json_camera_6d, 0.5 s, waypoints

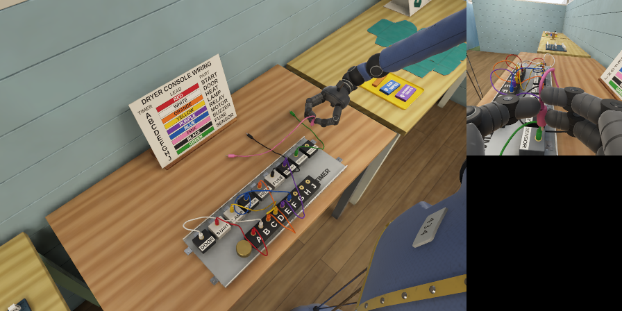R 297 -132 1143, -70 68 -21, -69 -59 42, 2, tips 0 -16 159, 15 5 160, -15 12 161. Base. Camera 1031, -2 -60 -80
{"arm": {"position": [0.297, -0.132, 1.143], "rotation": [-0.163, -0.439, -0.884, -0.692, -0.587, 0.420], "gripper": 0.002, "thumb": [0.000, -0.016, 0.159], "index": [0.015, 0.005, 0.160], "middle": [-0.015, 0.012, 0.161]}, "base": [0.000, 0.000, 0.000]}

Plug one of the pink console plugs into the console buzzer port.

{"arm": {"position": [0.298, -0.127, 1.153], "rotation": [-0.151, -0.459, -0.875, -0.690, -0.585, 0.426], "gripper": 0.000, "thumb": [0.000, -0.010, 0.156], "index": [0.015, 0.002, 0.158], "middle": [-0.015, 0.005, 0.158]}, "base": [0.000, 0.000, 0.000]}
